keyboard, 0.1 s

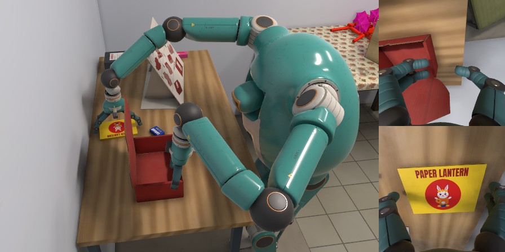R -295 896 1119, -1 100 1, -97 -1 -25, 126, tips 0 -90 135, 12 91 135, -12 89 136. L -45 757 716, -18 98 6, -5 5 -100, 45, tips 0 32 129, 12 -30 131, -12 -31 130. Base. Camera 915, 0 62 78, 100 0 0

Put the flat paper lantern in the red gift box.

R> f2 L> x1
